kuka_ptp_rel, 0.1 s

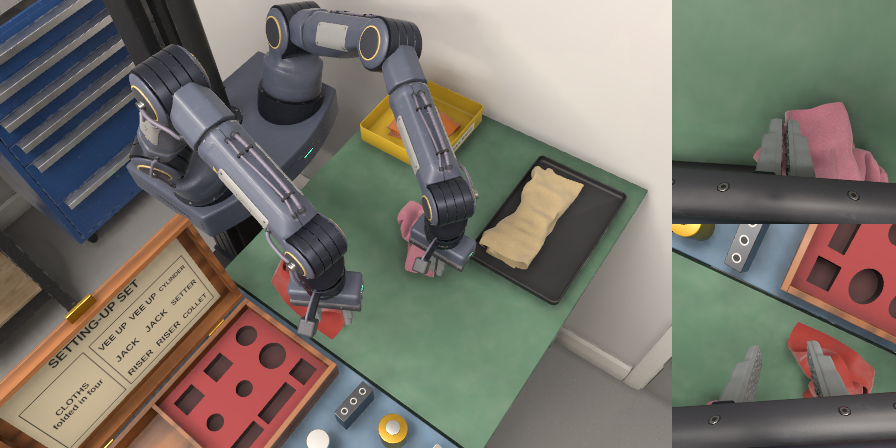R joints -20 37 -35 78 0 68 52, 538 -272 162, 0 0 -100, -87 -50 0, 42. L joints -19 72 14 45 -31 77 -53, 600 -42 55, -4 -1 -100, -100 -3 4, 3. Torso joints 525. Camera 889 -548 1091, -41 38 -83, 78 62 -10

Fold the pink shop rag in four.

L: PTP_REL {A1 -0.19, A2 -2.24, A3 -0.25, A4 2.02, A5 0.60, A6 -0.21, A7 2.71}
L: GRIP(0.0)
